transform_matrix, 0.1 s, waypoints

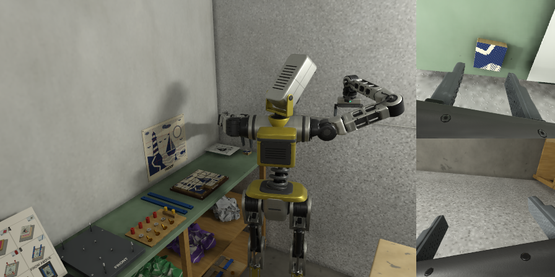R 313 -344 369, 0 0 -100, 0 100 0, 110. L 620 257 67, 14 -7 -99, 43 90 0, 56. Base. Camera -1491 -110 920, 90 28 -35, 28 -96 -6
right matrix: -1.000 0.001 0.000 0.313 0.001 1.000 0.000 -0.344 0.000 0.000 -1.000 0.369; gripper: 0.110
left matrix: -0.890 0.435 0.141 0.620 0.429 0.901 -0.072 0.257 -0.158 -0.003 -0.987 0.067; gripper: 0.056
base: 0.000 0.000 0.000

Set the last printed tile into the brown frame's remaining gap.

left matrix: -0.887 0.440 0.141 0.617 0.435 0.898 -0.068 0.262 -0.157 0.001 -0.988 0.041
